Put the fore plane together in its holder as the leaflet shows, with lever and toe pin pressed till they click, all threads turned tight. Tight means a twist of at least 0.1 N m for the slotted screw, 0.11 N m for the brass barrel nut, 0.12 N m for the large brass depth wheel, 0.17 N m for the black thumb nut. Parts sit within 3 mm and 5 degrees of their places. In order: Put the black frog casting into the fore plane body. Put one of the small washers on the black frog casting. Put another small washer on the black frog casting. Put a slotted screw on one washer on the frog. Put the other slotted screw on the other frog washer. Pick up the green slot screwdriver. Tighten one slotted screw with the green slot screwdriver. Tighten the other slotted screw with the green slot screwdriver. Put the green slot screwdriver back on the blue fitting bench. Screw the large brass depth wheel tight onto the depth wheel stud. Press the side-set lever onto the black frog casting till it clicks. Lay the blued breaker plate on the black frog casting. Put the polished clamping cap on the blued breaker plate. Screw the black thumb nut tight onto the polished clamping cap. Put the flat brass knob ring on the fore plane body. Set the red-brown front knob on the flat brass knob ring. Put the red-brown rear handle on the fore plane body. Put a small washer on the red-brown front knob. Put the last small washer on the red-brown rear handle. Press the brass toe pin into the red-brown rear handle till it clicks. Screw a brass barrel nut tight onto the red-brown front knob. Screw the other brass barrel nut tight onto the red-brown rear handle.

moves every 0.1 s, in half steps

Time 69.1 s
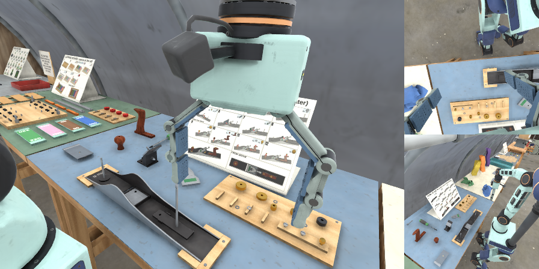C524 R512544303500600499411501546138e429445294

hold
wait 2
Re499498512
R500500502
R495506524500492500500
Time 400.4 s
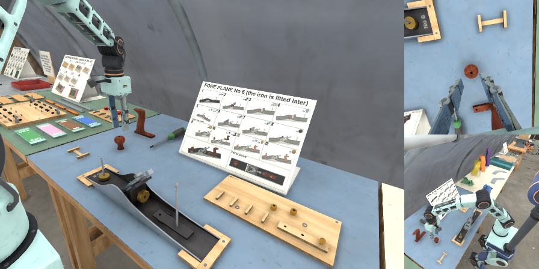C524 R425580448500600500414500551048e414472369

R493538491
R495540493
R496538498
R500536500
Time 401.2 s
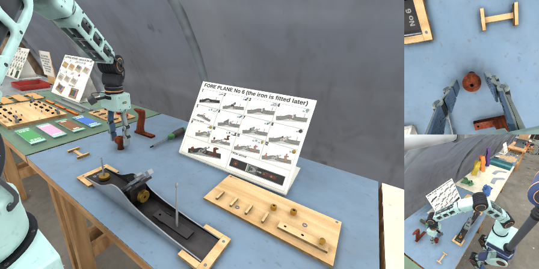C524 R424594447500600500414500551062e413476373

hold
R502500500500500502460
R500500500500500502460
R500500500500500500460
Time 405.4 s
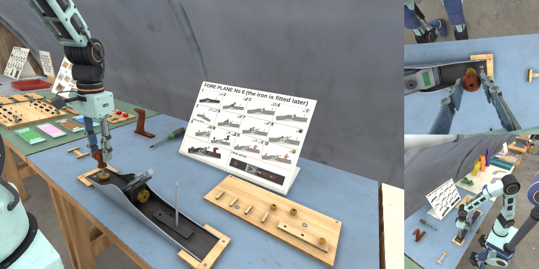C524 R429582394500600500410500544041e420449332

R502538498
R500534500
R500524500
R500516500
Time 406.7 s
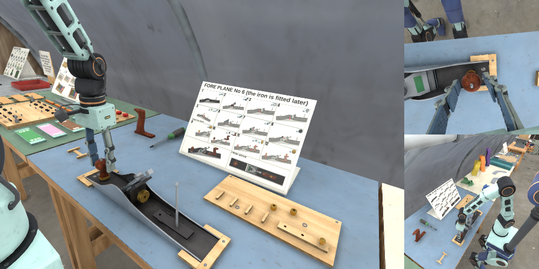C524 R429589394499600500411500545056e418451339

R500442504500496500500
R497428522500486500500
R497428544500476500500
R496432564498466500500
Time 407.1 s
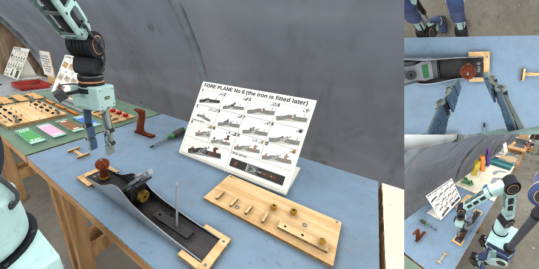C524 R429575399500600500407500536056e419449331

R497436576500458500500
R495448588500452500500
R495462594500448500500
R496480600500446500500
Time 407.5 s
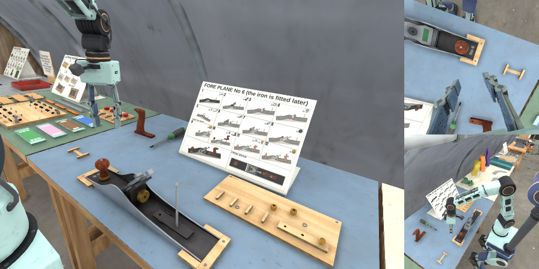C524 R428562417500600499400500501056e419452340

R496492602502446500500
R496498602502446500500
R496500602502446500500
R494502604502446500500
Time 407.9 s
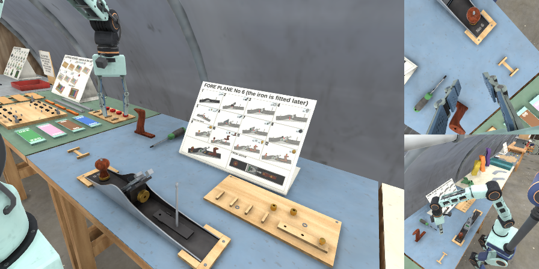C524 R427561440500600499408500460056e419462358

R494502602502448500500
R496502602504448500500
R496502598504448500500
R497502572502454500500
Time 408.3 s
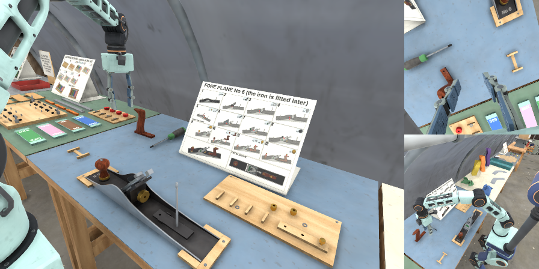C524 R426561459500600499428500431056e422478375

R497502544502462500500
R500500520502480500500
R501498506502494500500
hold
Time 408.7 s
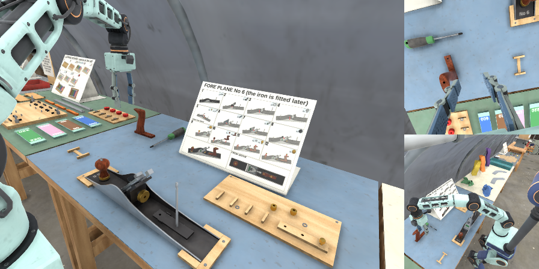C524 R425561468500600499445499416056e423485381

hold
B501500500
B510501500
B525502500
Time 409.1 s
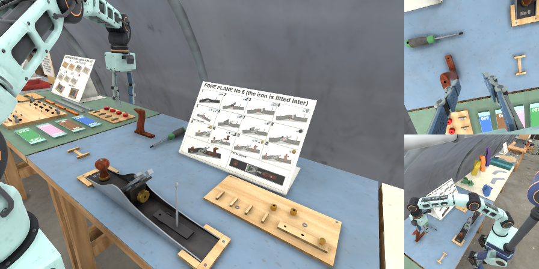C524 R426561469500600500446500416056e424485382

R502504502 B538502500
B542502500
B535502500
B519501500
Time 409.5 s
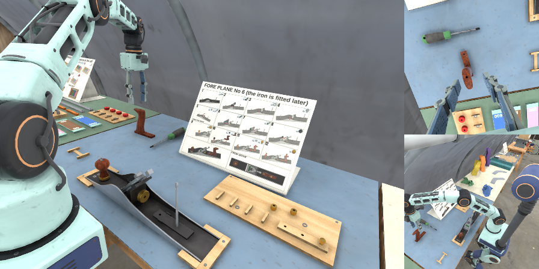C524 R436562483500600499446500416056e433485395

hold
hold
hold
hold
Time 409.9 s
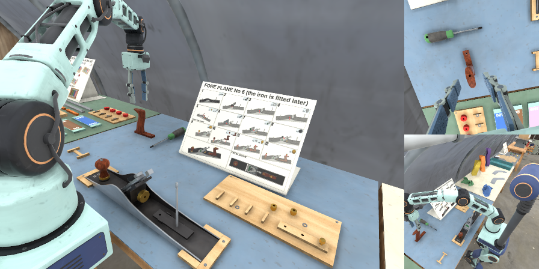C524 R436561484500600500446500416056e434485396

hold
R500504500500500500488
R502526504
R505548509
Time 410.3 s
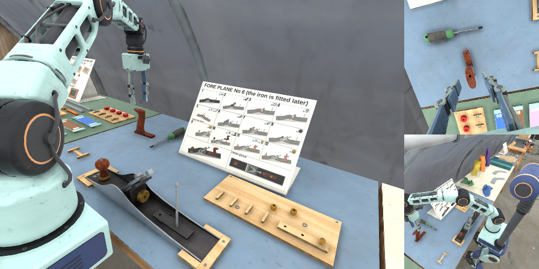C524 R436564484500600500446500416050e434486397

R505554507500498500500
R502548502
R500542500502500500500
R500538502
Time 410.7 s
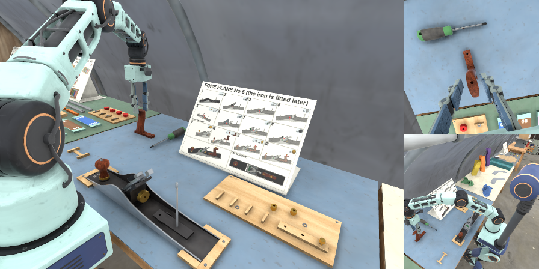C524 R437574485500600500446500416044e434489399

R500522500
hold
hold
hold
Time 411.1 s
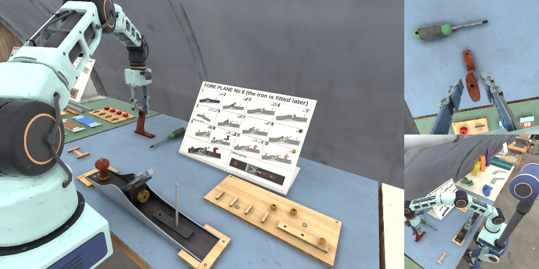C524 R437577485500600500446500416044e434489399

R500500500500500500460
R500500500500500500460
R500500500500500500460
R500500500500500500463
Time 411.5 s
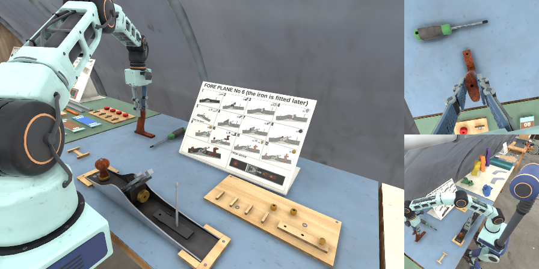C524 R437577485500600500446500416024e434489399

hold
hold
R500496500
R500474496500508500500
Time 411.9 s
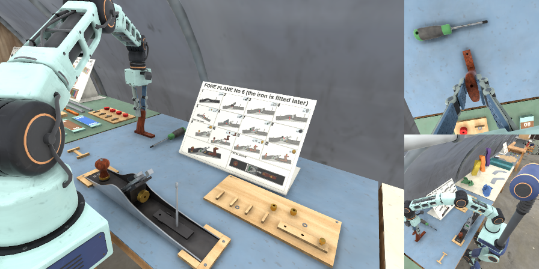C524 R437577485500600500446500416024e434489399

R501448490500518500500
R503424476500534500500
R506410464498552500500
R507402461498560502500
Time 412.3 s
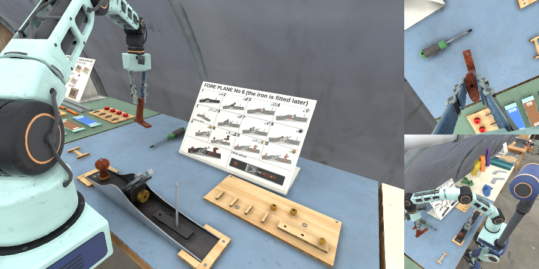C524 R438559479500600500422500437024e433480393

R509404459498564502500
R509412455498570500500
R508426451498576500500
R508444449498580500500
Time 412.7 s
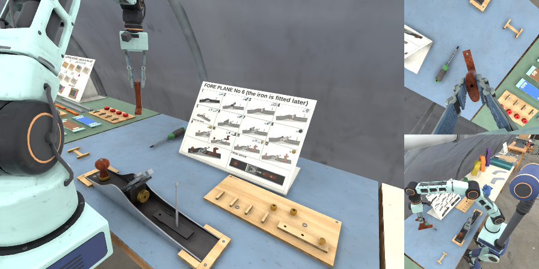C524 R439543470500600501402500480024e432469382

R510462447498580500500
R510478447498580500500
R511488445498582500500
R511496445498580500500
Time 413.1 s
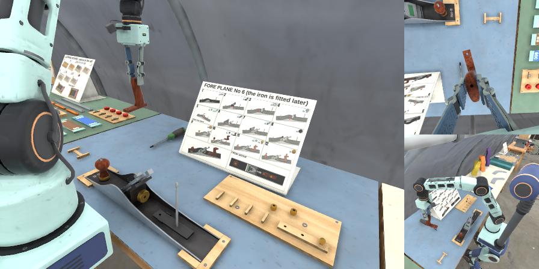C524 R442537459500600501409500540024e429460371

R510500447498578502500e485474456
R511500445498582502500
R508498447498580500500
R510498447498578498500
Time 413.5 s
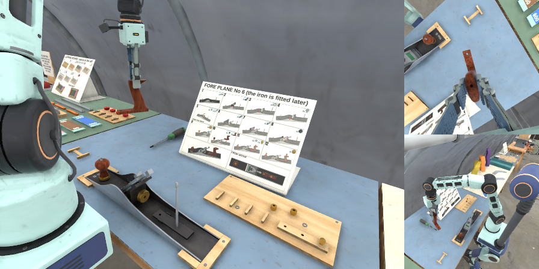C524 R444537447500600501448499586024e427454361

R511500445498580500500
R510500447498580502500
R510498447498580502500
R508498447498580500500
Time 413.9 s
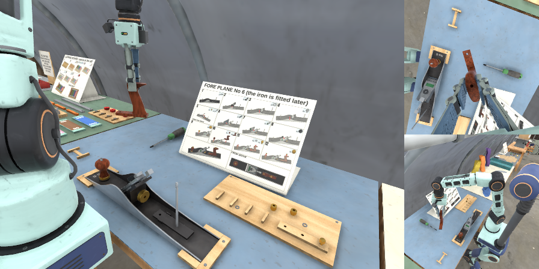C524 R447537433500600501515500599024e428450350

R508500451498578500500
R506500466498568500500
R504498482498554500500
R501500494498532500500
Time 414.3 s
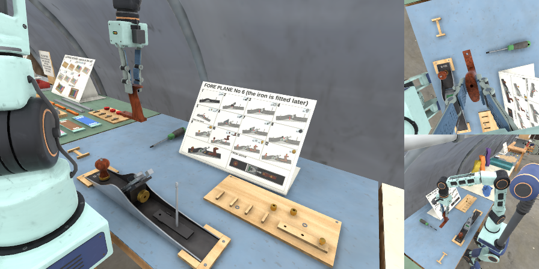C524 R448537427500600500558500582023e429447343

R500500498
R500500500500502500500
hold
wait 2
B499498500
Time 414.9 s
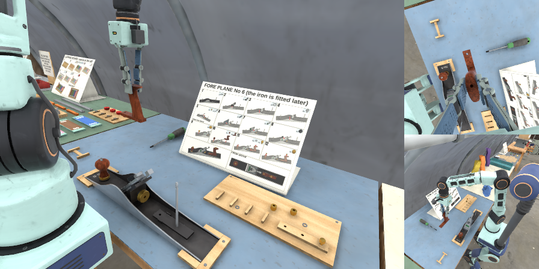C524 R448537427500600500560500580023e429447343

B497495500
B495491500
B493487500
B491483500
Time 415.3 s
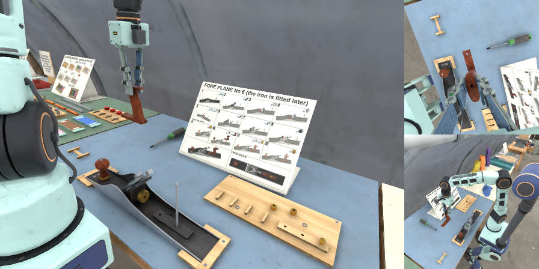C524 R450537422500600500559500580023e431447339

B490480500
B488477500
B487474501
B485471501
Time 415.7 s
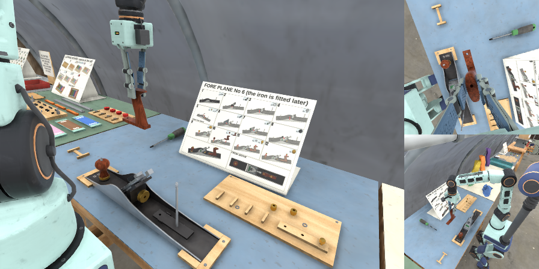C524 R454537413500600500559500580023e436447329

B484469500
B483467500
B482465500
B481464500
